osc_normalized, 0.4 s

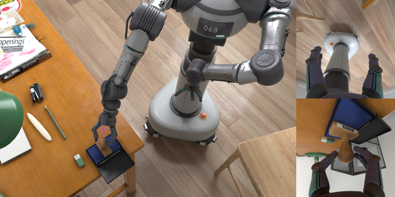R 505 -295 785, 70 -10 -71, 14 99 0, 29, tips 0 -20 96, 8 20 97, -8 20 97. L 223 -31 687, 0 0 -100, 0 -100 0, 83, tips 0 50 96, 8 -49 97, -8 -49 97. Camera 797 -121 1577, -51 -6 -86, -18 98 3

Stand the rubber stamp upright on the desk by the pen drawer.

[0.000, 0.000, 0.000, 0.000, 0.000, 0.000, 0.83, 0.000, 0.117, -0.057, 0.000, -0.077, -0.032, 0.000, -0.080, -0.036, 0.000, 0.000, 0.000, 0.000, 0.000, 0.000, -1.00, 0.000, 0.000, 0.000, 0.000, 0.000, 0.000, 0.000, 0.000, 0.000]
